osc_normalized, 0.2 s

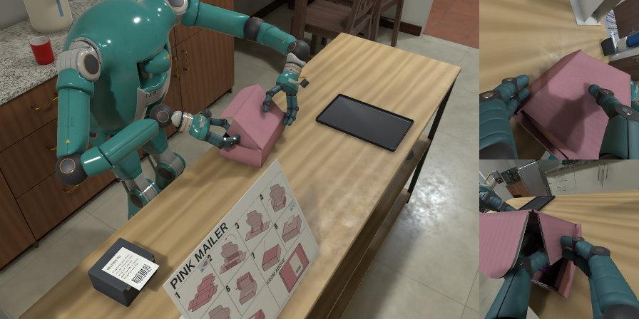R 528 -108 98, 77 51 -38, 47 -86 -22, 0, tips 0 -7 146, 12 9 147, -12 11 146. L 597 59 98, 7 -79 -61, -48 -56 67, 93, tips 0 56 146, 12 -54 147, -12 -56 147. Base. Camera 1074 -1046 995, -36 64 -68, 87 49 0

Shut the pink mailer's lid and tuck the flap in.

[0.000, 0.000, 0.000, 0.000, 0.000, 0.000, 0.99, 0.000, 0.000, 0.000, 0.000, 0.000, 0.000, 0.000, 0.000, 0.000, -0.003, -0.011, -0.016, -0.003, -0.027, -0.034, -0.46, 0.000, 0.013, 0.005, 0.000, -0.011, -0.001, 0.000, -0.034, -0.001, 0.000, 0.000, 0.000]
